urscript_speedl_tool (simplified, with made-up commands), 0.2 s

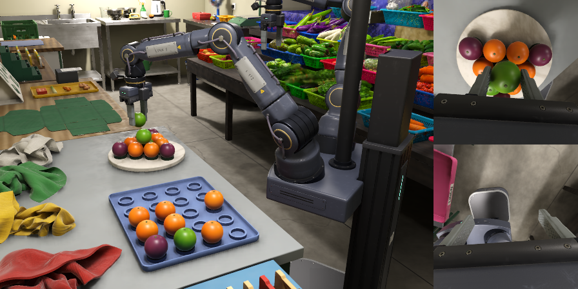R 220 257 1729, 0 100 0, 58 0 81, 110. L -265 456 1374, 0 100 0, 55 0 84, 48. Base. Camera 586, 0 37 93, 100 0 0

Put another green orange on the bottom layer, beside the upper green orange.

right: speedl(in_tool([-0.002, 0.000, -0.001, 0.00, 0.00, 0.00]), a=5)
right: rq_move(0)
left: speedl(in_tool([0.002, 0.004, 0.016, 0.01, 0.01, 0.02]), a=5)
left: rq_move(152)
set_base([0.000, 0.000, 0.00])
